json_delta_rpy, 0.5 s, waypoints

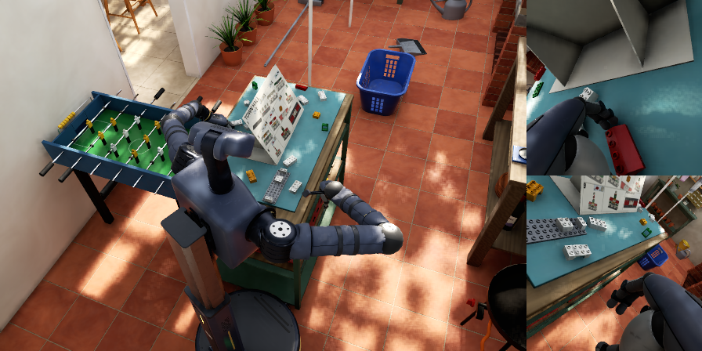R 474 -57 999, 1 1 -100, 65 76 1, 44, tips 15 17 124, 24 77 126, 6 76 125, -10 40 66, -21 39 59. L 477 635 911, 0 0 -100, -87 49 0, 75, tips 15 -2 125, 23 -92 125, 7 -92 126, -10 -40 66, -22 -39 60. Base. Camera -373 -751 2437, 40 51 -76, 73 -68 -7

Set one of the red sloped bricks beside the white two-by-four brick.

{"right": {"position": {"x": -0.1, "y": -0.4, "z": 0.0}, "thumb": {"thumb_x": 0.1, "thumb_y": 0.1, "thumb_z": 0.0}, "index": {"index_x": 0.0, "index_y": 0.1, "index_z": 0.0}, "middle": {"middle_x": 0.0, "middle_y": -0.2, "middle_z": 0.0}, "ring": {"ring_x": 0.0, "ring_y": 0.1, "ring_z": 0.1}, "little": {"little_x": 0.2, "little_y": -0.1, "little_z": 0.0}}, "left": {"position": {"x": -0.4, "y": -0.1, "z": 0.1}, "grip": 0.55, "thumb": {"thumb_x": 0.0, "thumb_y": -10.0, "thumb_z": 0.0}, "index": {"index_x": 0.0, "index_y": 12.0, "index_z": 0.0}, "middle": {"middle_x": 0.0, "middle_y": 12.0, "middle_z": 0.0}, "ring": {"ring_x": -0.1, "ring_y": 0.0, "ring_z": -0.6}, "little": {"little_x": 0.3, "little_y": 0.0, "little_z": 0.0}}, "base": {"forward": 0.1, "left": 0.0, "turn_left": 0.0}}
